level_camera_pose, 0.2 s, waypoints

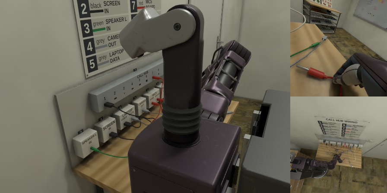R 259 544 902, 0 94 34, 100 0 0, 0, tips 12 34 106, 14 43 105, 5 37 55, -8 35 49, -19 35 44. Base. Camera 1422, -2 40 92, 100 5 0
R565636476500594534600500500000t500500500i500500500m500500500r500500500l500500500 B500500500

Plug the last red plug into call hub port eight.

R565636476500594534600500500016t501485499i499517500m500500505r500499503l501499503
